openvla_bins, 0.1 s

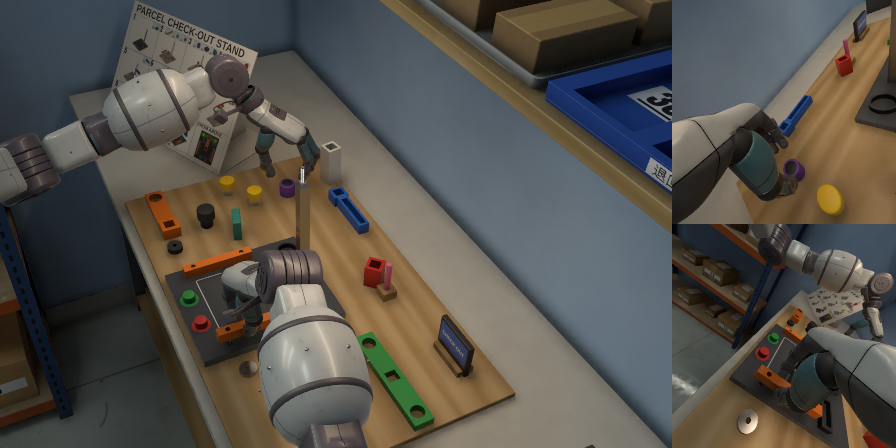R -160 174 1304, -6 72 69, -51 -62 60, 12, tips 22 42 153, 29 75 154, 6 74 155. L -110 -119 1637, 1 76 65, -100 -3 5, 51, tips 21 -23 153, 30 -94 154, 6 -94 155. Base. Camera 1057, 3 -76 -65

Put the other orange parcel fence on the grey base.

128 129 129 128 128 128 0 128 128 128 128 128 128 128 128 128 128 128 128 128 128 128 108 128 128 128 128 128 128 128 128 128 128 128 128
